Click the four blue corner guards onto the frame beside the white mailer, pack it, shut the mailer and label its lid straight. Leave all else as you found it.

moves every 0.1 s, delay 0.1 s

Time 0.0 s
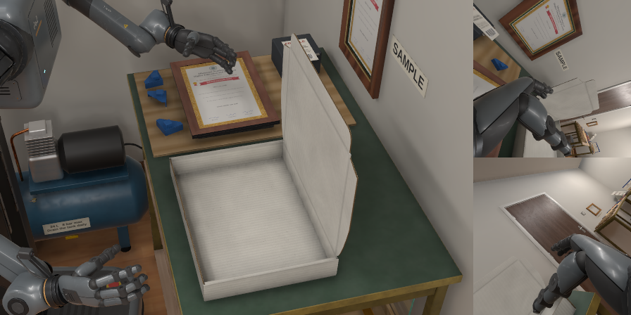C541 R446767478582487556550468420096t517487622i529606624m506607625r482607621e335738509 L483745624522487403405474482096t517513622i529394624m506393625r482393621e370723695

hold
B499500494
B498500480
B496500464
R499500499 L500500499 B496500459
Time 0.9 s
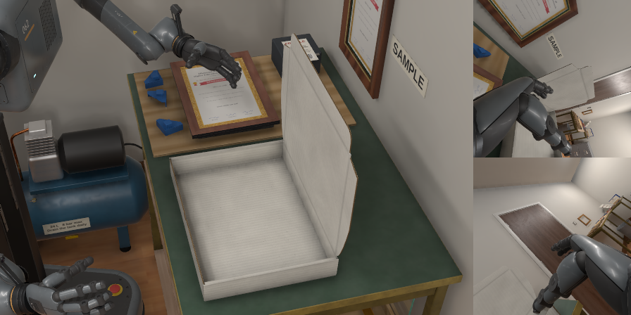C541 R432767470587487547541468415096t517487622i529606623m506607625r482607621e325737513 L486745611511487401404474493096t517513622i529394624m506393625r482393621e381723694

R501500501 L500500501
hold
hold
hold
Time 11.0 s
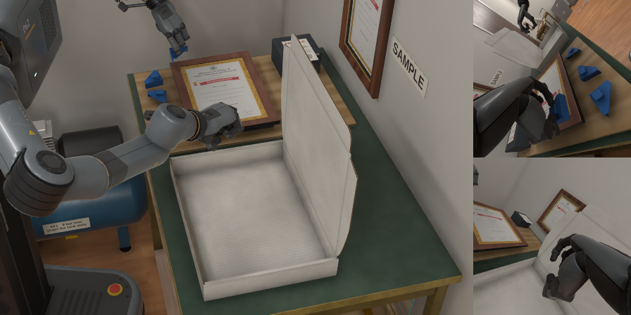C541 R493760562527593526567463564014t518525607i526567609m506544574r487541567e421698461 L456782687533594507456509590006t517470607i525439609m506455564r487458557e390661700

hold
hold
L500500500
Lt502491496i499510495r500499499
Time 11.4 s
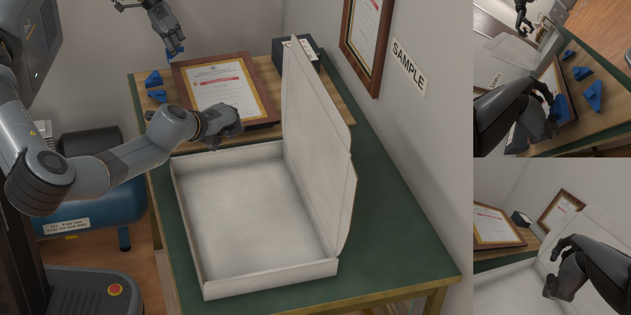C541 R493760562527593526567463564014t518525607i526567609m506544574r487541567e421698461 L455782687534594506457510590006t517470607i525439609m506455564r487458557e390661700

L500505500500499499500t503489496i499511494
L501512499500497499500
L502516498500496499500i499512494
L502517498500497498500
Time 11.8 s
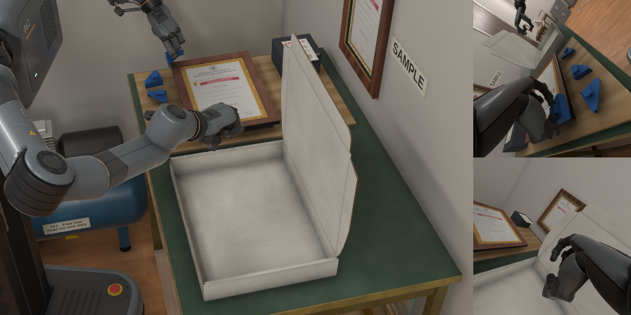C541 R493760562527593526567463564014t518525607i526567609m506544574r487541567e421698461 L456787687535594507454510588006t518470607i525439609m506455564r486457556e393663701

L502514498t502488495
L504510497
L503507497
L502507498
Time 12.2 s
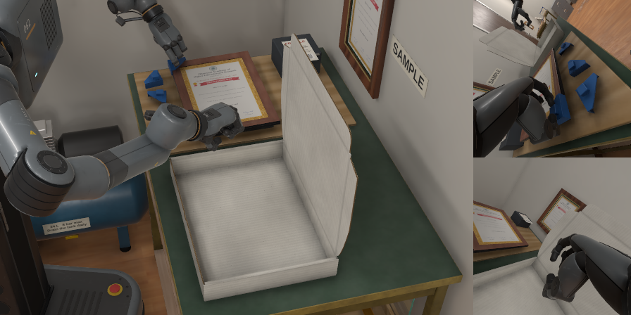C541 R493760562527593526567463564014t518525607i526567609m506544574r487541567e421698461 L457792686536593507453511588006t517470607i525439609m506455564r486457556e397667702

L501509499
L501511499
L501514500
L500517500
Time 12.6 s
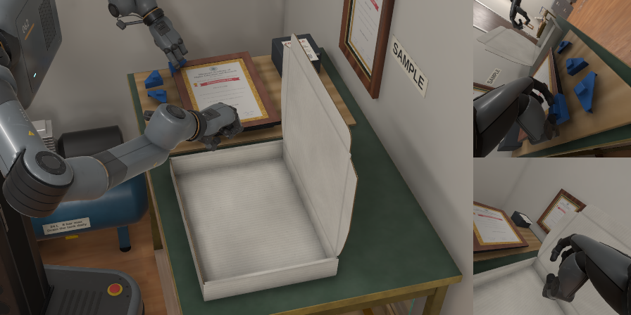C541 R493760562527593526567462564014t518525607i526567609m506544574r487541567e421698462 L457793686537593508453511588006t516470606i525439608m506455564r486457556e399669702

hold
L500514500t503488497
L500508500
L499500501
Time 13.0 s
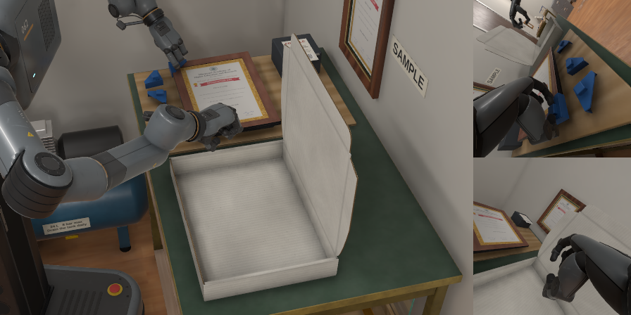C541 R493760562527593526567462564014t518525607i526567609m506544574r487541567e421698462 L457794686536593508453511588006t516470606i525439608m506455564r486457556e399669702

L499496501
L499493501
L499493500
R499499500
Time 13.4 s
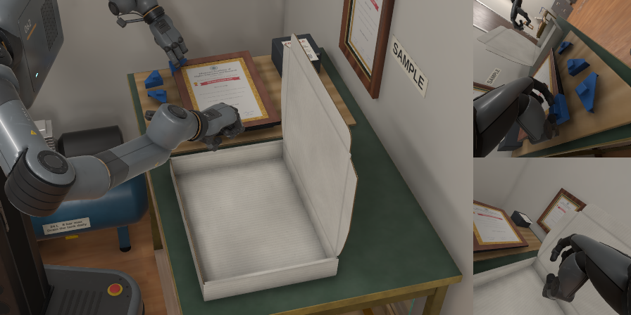C541 R494760562527593526567463564014t518525607i526567609m506544574r487541567e421698461 L457792686536593508453511588006t516470607i525439610m506455564r486457556e397667702

L499499500
hold
hold
hold
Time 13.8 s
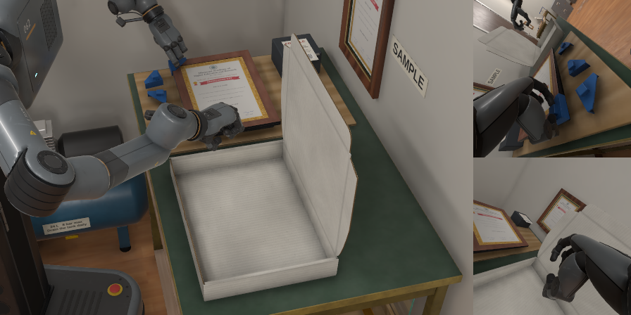C541 R494760563527593526567463564014t518525607i526567609m506544574r487541567e421698462 L457792686536593508453511588006t516470607i525439610m506455564r486457556e397667702

R500500493500501500500 L499500500t502490496i499511494
R502500485500502500500 L499501500t501495498i500505497
R504500475501504500500 L500502500t500501500i500499500
R506499465501506500500 L501502499
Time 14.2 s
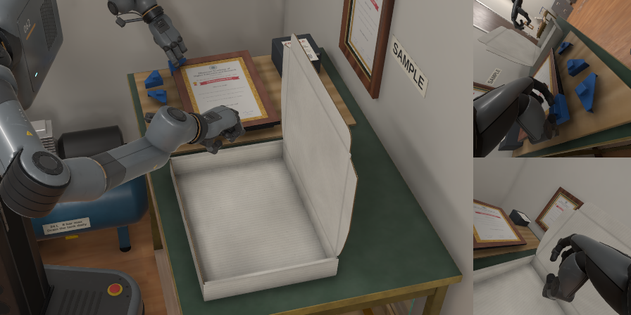C541 R495760556528593526569462562014t518525607i526567609m506544574r487541567e417697459 L457792686536593508453511588006t516470607i525439610m506455564r486457556e397667702

R507499462500507500500 L500502499t500502500i500498500
R507500464500507499500 Lt500502500i500498500
R505500472500505499500 L500496499t500505501i500496500
R503500482499503500500 L500491499t501505500i501495499m500501505r500502504
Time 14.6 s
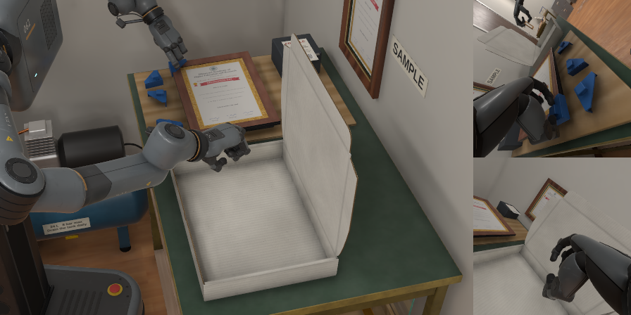C541 R497760541531592523574462555014t518525607i526567609m506544574r487541567e409696455 L457792686536593508453511588011t516473608i525436610m506455564r486457556e397667702

R502500491 L502485495500501500500t501503500m500500506r500503506
L505480488501504501500t501500500m500500506r500502508
L509480476501507501500m500500506
L513484464502510501500r500500504
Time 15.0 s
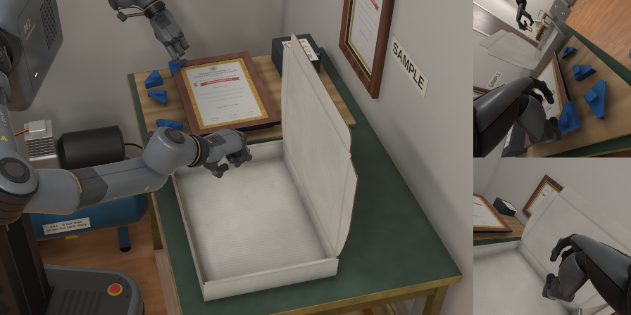C541 R498760539531593522575462555014t518525607i526567609m506544574r487541567e408695454 L459784680535593507458509590015t517476608i526432609m506455571r487460564e393663701

L514488456502512501500m500501504r500500503
L513491452501512501500
L511492450500511500500
L508492450499510500500
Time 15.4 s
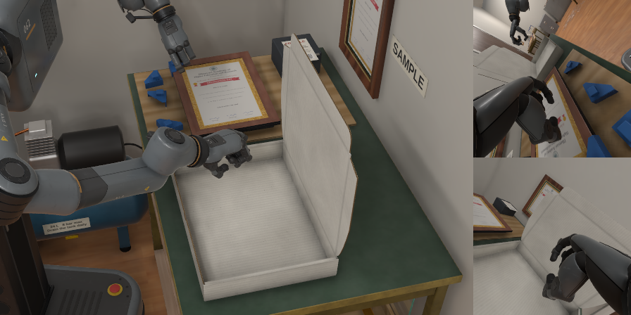C541 R498760539530593522575462555014t518525607i526567609m506544574r487541567e408695454 L465780659535594503475507597014t517475608i526432609m506456575r487460567e396664701

R499500500 L506492450498509500500
L505491450497508499500
L504490450496507499500
L504489452496506499500
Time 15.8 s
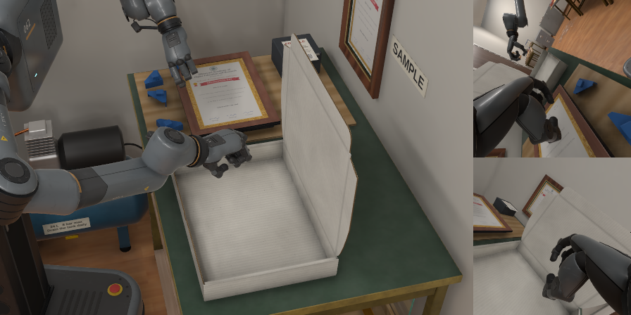C541 R498760539531593522575462555014t518525607i526567609m506544574r487541567e408695454 L467776637536593494487511599014t517475608i526432609m506457575r487460567e402668702

L504489462497504499500
L502491472497503499500
L501492476497502499500e502513502
L502490475497501499500e498518503
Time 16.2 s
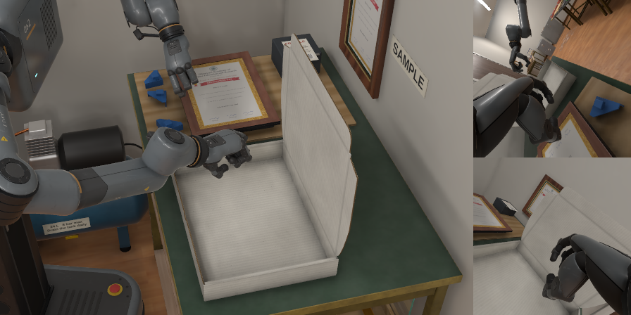C541 R498760539530593522575462555014t518525607i526567609m506544574r487541567e408695454 L468772622536592489493515599014t517475608i526432609m506457575r487460567e406673702

L506484470495500498500
L511478468493499497500
L514479481493495497500
L515483501494491497500
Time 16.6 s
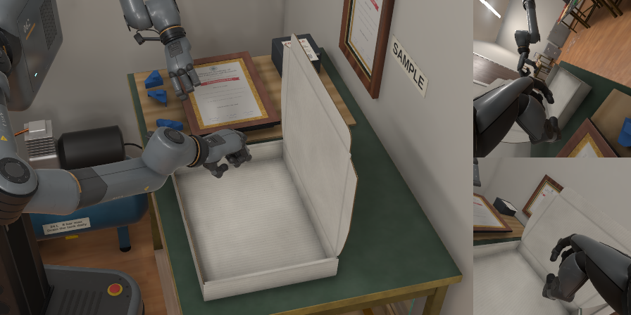C541 R498760539530593522575462555014t518525607i526567609m506544574r487541567e408695454 L472764610539590482490524597014t517475608i526432609m506457575r487460567e404683703

L510492522496489497500
L505501535497489498500
L499508541499490500500
L494513543501491501500
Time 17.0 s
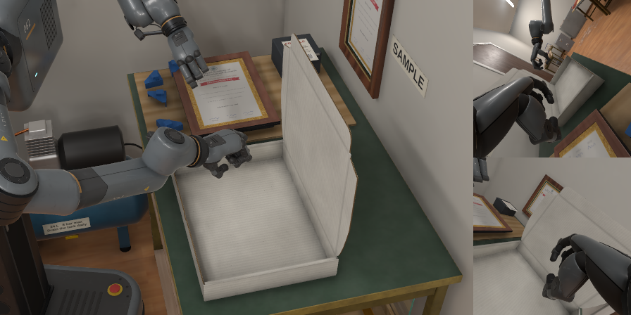C541 R498760539531593522575462555014t518525607i526567609m506544574r487541567e408695454 L475763623544589485476528593014t517475608i526432609m506457575r487460567e392684705

L489516543502492501500
L485517544503492502500
L481518544503491502500e467498498
L478519543503492502500e469501496
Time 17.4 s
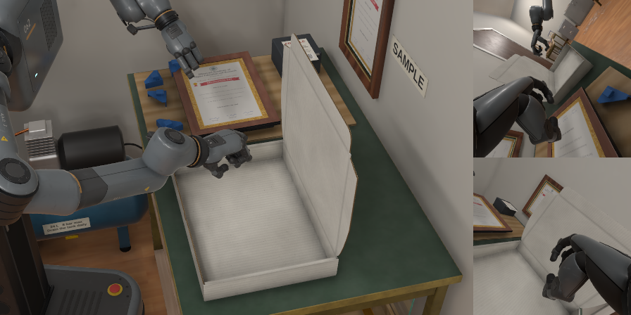C541 R498760539530593522575462555014t518525607i526567609m506544574r487541567e408695454 L469770643543590493463524590014t517475608i526432609m506456575r487460567e378681705

L476520542504493503500
L474520540504493504500
L475518536503493503500e473502494
L476516531503494503500e468513492
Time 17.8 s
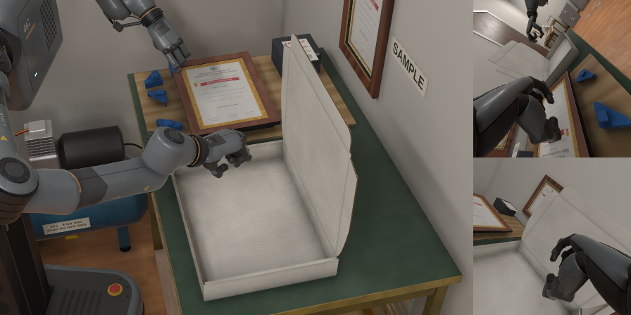C541 R498760539530593522575462555014t518525607i526567609m506544574r487541567e408695454 L458778661539592502453518586014t517475608i526432609m506457575r487460567e366681702

L474516528503495503500e463521488
L472518529504495503500e463523485
L472518529503495504500e466522483
L478514522502497503500e476516486
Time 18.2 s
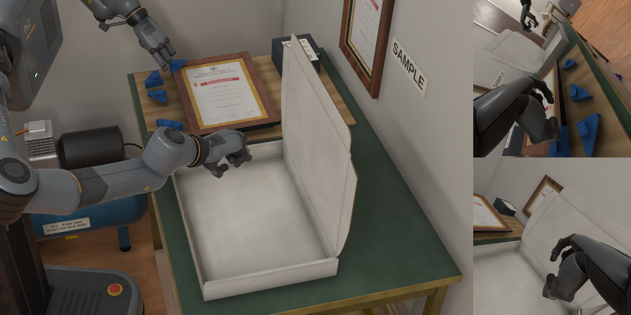C541 R498760539531593522575462555014t518525607i526567609m506544574r487541567e408695454 L446786674534593510445512583014t517475608i526432609m506456575r487460567e350690696

L485509514502498502500e485510490
L494504507e493505495
Le499501499
L500500499500500501500
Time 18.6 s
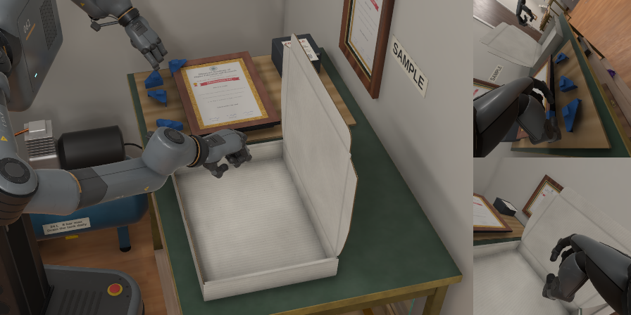C541 R498760539530593522575462555014t518525607i526567609m506544574r487541567e408695454 L442788678533594512444509582014t517475608i526432609m506456575r487460567e345693693

hold
hold
L502507499
L503515498
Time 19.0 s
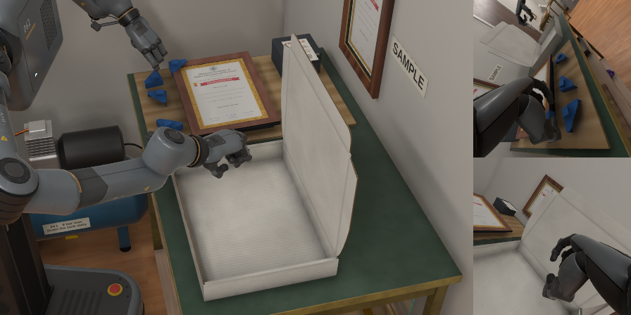C541 R498760539531593522575462555014t518525607i526567609m506544574r487541567e408695454 L442790677532594512443509582014t517475608i526432609m506457575r487460567e346694694

L502518499
L501518499
L500514500
L499508500t501497500i500503500
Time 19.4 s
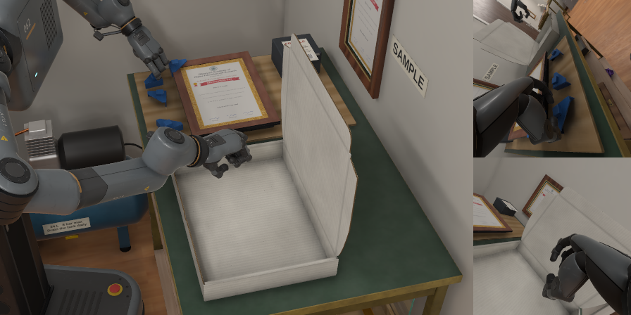C541 R498760539530593522575462555014t518525607i526567609m506544574r487541567e408695454 L443797677532594512444509582014t517475608i526432609m506457575r487460567e348700693

L499503500t501495500i500505500
hold
Li500505500
Lt500498500i500505500
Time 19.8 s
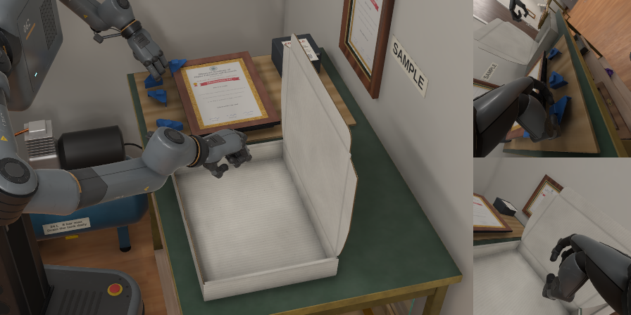C541 R498760539531593522575462555014t518525607i526567609m506544574r487541567e408695454 L442798677532594512443509582007t518471608i525437609m506457575r487460567e348700693

Lt500503500i500501500
L500500500t500499498i500502498m500500499r500500499
Lt501495497i500505497m500500497r500500497
L500499500t501491496i500507496
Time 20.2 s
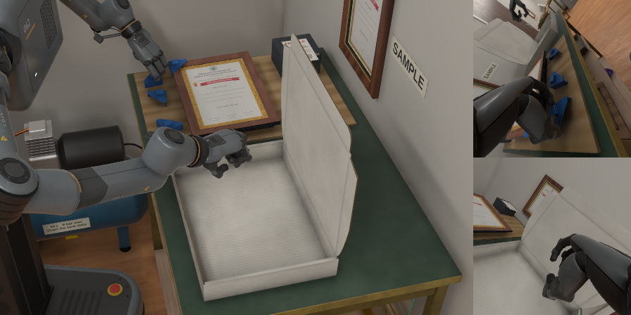C541 R498760539531593522575462555014t518525607i526567609m506544574r487541567e408695454 L443798677532594512443509582007t518471607i525439608m506456574r487460566e348700693

L500495500t501493497m500500497r500500497
L500489499500501499500t501492498i499508497m500500497r500500497
L501481496499502499500m500500497r500500497
L503474491497503499500t501492497i499508496m500500497r500500497
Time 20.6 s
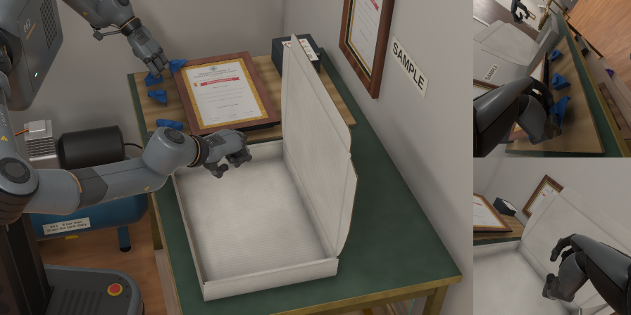C541 R498760539530593522575462555014t518525607i526567609m506544574r487541567e408695454 L443793676533594511445510583005t517470607i525440609m506456570r487460562e347697693

L507474480494507499500t501491497i499509496m500500497r500500497
L511478470491511498500
L513481464489514497500m500500497r500499498
L514484462489516496500e514514505
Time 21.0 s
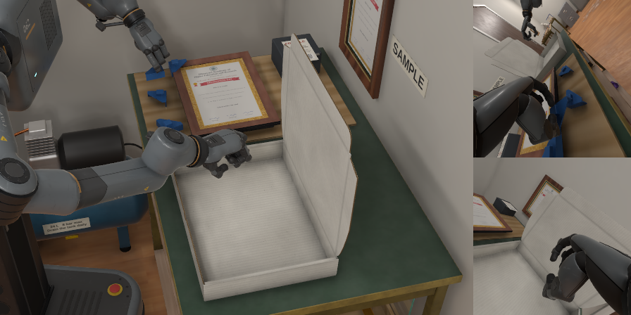C541 R498760539531593522575462555014t518525607i526567609m506544574r487541567e408695454 L447783664536593494458522588005t517470607i525440609m506456566r487459559e350695696

L514487463490517496500
L514488464490517496500i499509495m500499498r500499499
L514489466491518497500
L514490468493519497500
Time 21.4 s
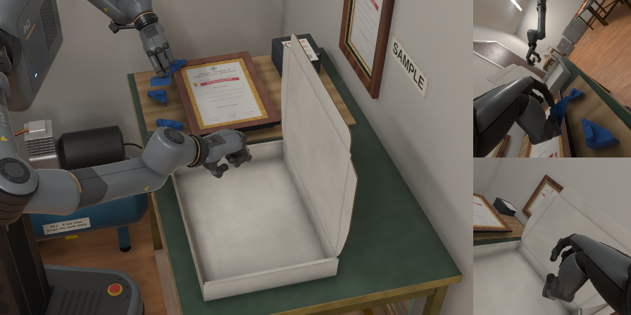C541 R498760539531593522575462555014t518525607i526567609m506544574r487541567e408695454 L453777647537588471484537592006t517470607i525440609m506455564r487458557e361702699

L513492469494519496500
L513493470495519496500
L513493471496520496500
L513494472497520496500
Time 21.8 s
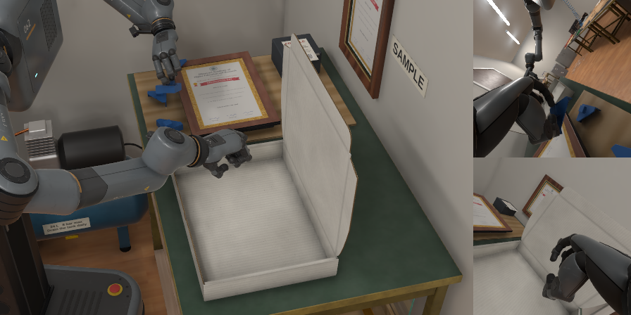C541 R498760539531593522575462555014t518525607i526567609m506544574r487541567e408695454 L459774633531583454514544589006t516470608i525440609m506455564r487458557e376708701

L512496473498520496500
L512497474500520496500
L512497475501519496500
L512498477502519496500
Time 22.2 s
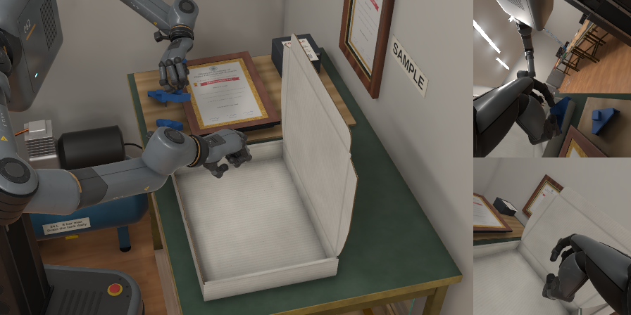C541 R498760539531593522575462555014t518525607i526567609m506544574r487541567e408695454 L464772621520581445543543580006t516470608i525440609m506455564r487458557e394715699

L511500478504519496500
L511501479505519495500
L511503481506519495500
L510505483507518495500
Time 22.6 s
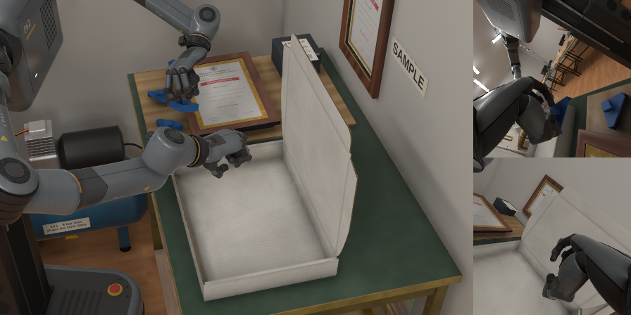C541 R498760539531593522575462555014t518525607i526567609m506544574r487541567e408695454 L468773612510584447567534566006t516470608i525440609m506455564r487458557e411719693

L509507484509517495500
L509508485510516494500
L508510489511515494500t503490496r500499499
L506512492511513494500
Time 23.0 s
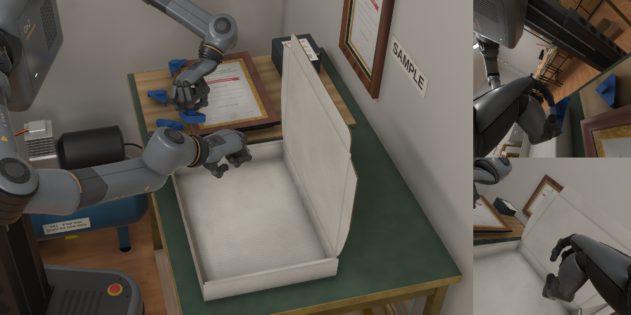C541 R498760539531593522575462555014t518525607i526567609m506544574r487541567e408695454 L472778607505590458584518550006t516470608i525440609m506455564r487458557e425720686

L505510495509509495500
L503507498506505497500
L501504500503502498500
hold
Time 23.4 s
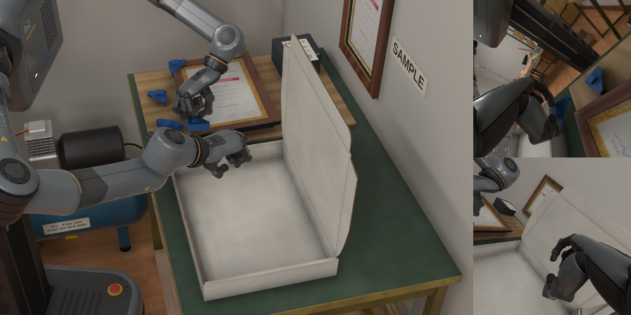C541 R498760539530593522575462555014t518525607i526567609m506544574r487541567e408695454 L474781605507594466590509543006t517470608i525440609m506455564r486457556e430719682

hold
hold
L499506502503501498500t503489496i499510494
L499513505506502495500t503488495i499511493
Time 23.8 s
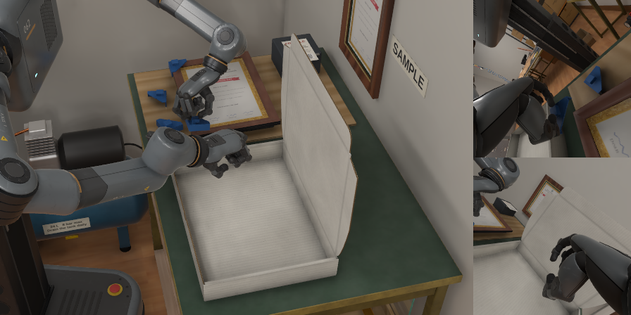C541 R498760539530593522575462555014t518525607i526567609m506544574r487541567e408695454 L473782606508594468590507543006t517470608i525440609m506455564r486457556e430719682

L499517506507502493500
L499518506507501493500
L500516506505500496500
L502511505
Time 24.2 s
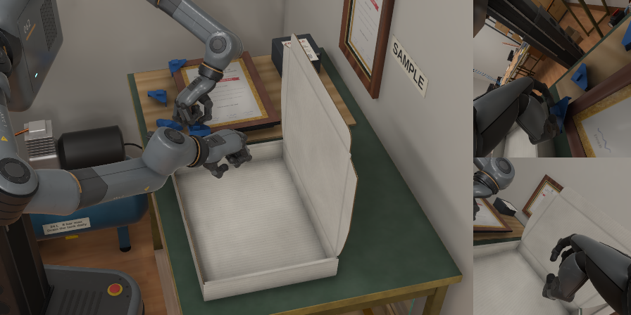C541 R498760539531593522575462555014t518525607i526567609m506544574r487541567e408695454 L474790609516596477591495541006t517470608i525440609m506455564r486457556e430719683

L502508503
L501508502
L501510502
L500512501
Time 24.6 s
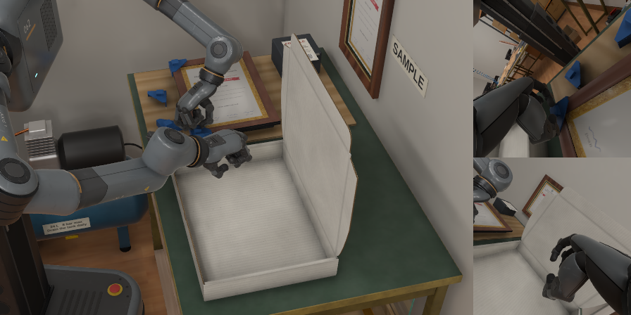C541 R498760539531593522575462555014t518525607i526567609m506544574r487541567e408695454 L474793610516596477591495541006t517470607i525440609m506455564r486457556e430720682

L500515501
L500518502
hold
L499514502
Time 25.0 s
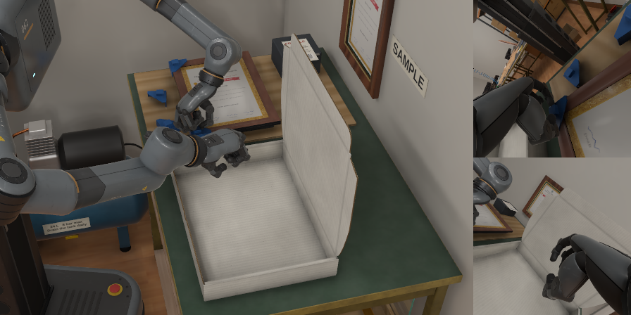C541 R497759539531593522575462555014t518525607i526567609m506544574r487541567e408695454 L474794610517596476591494542006t516470606i525439607m506455564r486457556e430721681

L499506501
L499498501
L499495500
L499493499
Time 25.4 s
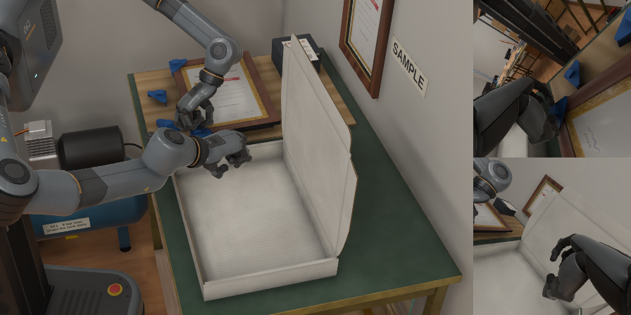C541 R498760539530593522575462555014t518525607i526567609m506544574r487541567e408695454 L474793610516596477591495542006t516470607i525439609m506455564r486457556e430720682

L499494499
hold
hold
hold
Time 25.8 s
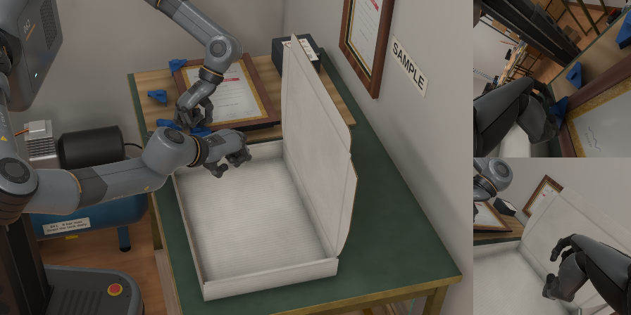C541 R498760539531593522575462555014t518525607i526567609m506544574r487541567e408695454 L474792610516596477591495541006t516470607i525440609m506455564r486457556e430720682

L500500500t502491496i499509495
L500501500t501497499i500503499
L499502500t500501500i500499500
L499503500t500502500
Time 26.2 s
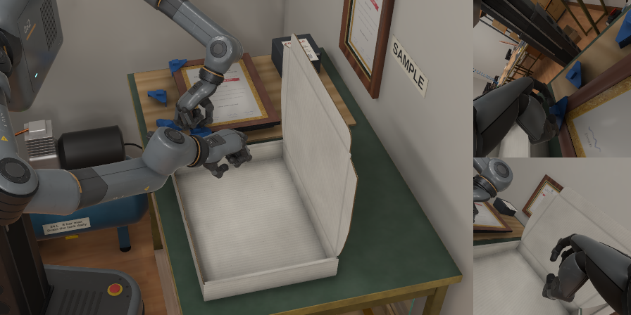C541 R498760539531593522575462555014t518525607i526567609m506544574r487541567e408695454 L474792610516596477591495541006t516470607i525439609m506455564r486457556e430720682

L500503500t500503500i500497500
Lt500503500i500497500
L500497500t500505500i500494500m500501503r500501502
L499491500t501503500m500500506r500501505
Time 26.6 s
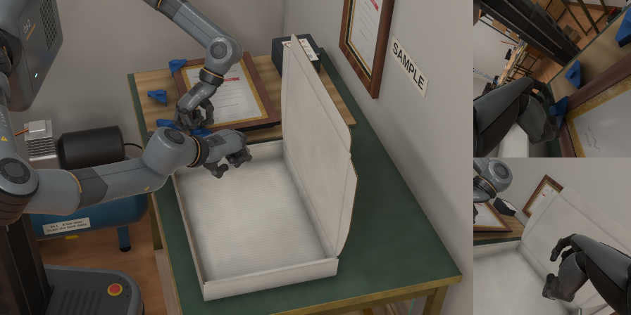C541 R498760539530593522575462555014t518525607i526567609m506544574r487541567e408695454 L474793610516596477591495541011t516474607i526436609m506456564r486457557e430720682

L499486501499498499500m500500506r500501505
L498484503497495499500m500500506r500501505e489497510
L495489505494491499500m500500505r500501505
L493495506491487498500m500500504r500501504
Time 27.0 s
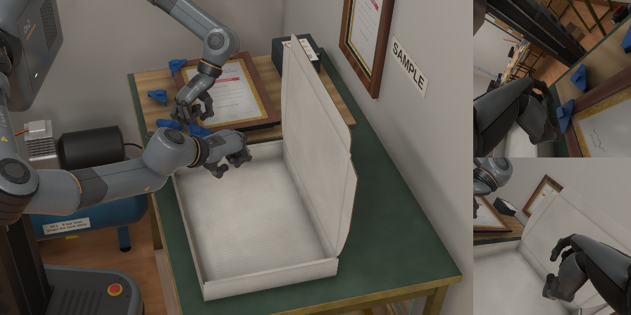C541 R498760539530593522575462555014t518525607i526567609m506544574r487541567e408695454 L473787610519595474587496548014t517475607i526432609m506456572r487459563e425718686

L492499507490484498500m500500503r500501503
L492501507490483498500
L492501507490482498500r500500501
L492502507491481499500
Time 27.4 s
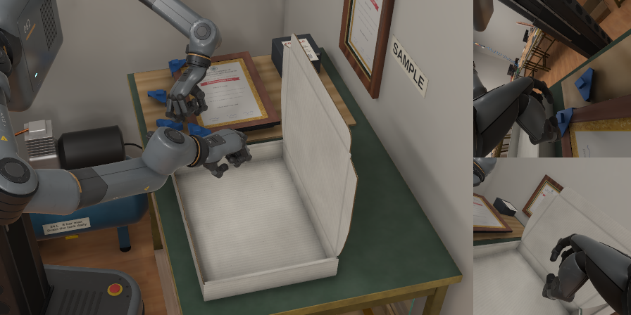C541 R498760539530593522575462555014t518525607i526567609m506544574r487541567e408695454 L470787613530589467572502570014t517475607i526432609m506456575r487460566e411717694

L492502506492481500500
L492502506492481501500
L492502506493481501500
L492502506494481501500
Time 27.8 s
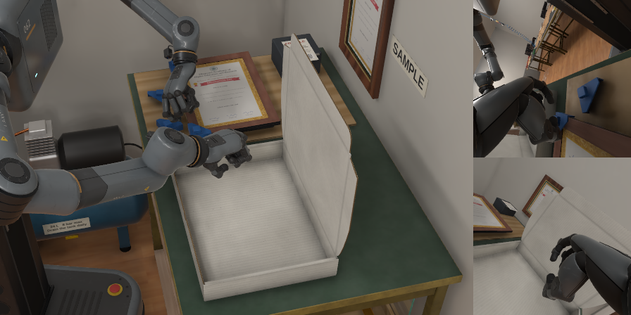C541 R498760539530593522575462555014t518525607i526567609m506544574r487541567e408695454 L467787616538586467548512587014t517475607i526432609m506456575r487460567e397717698

L492501505495480502500
L492501505495480502500
L492501505496480502500
L493501504497480503500
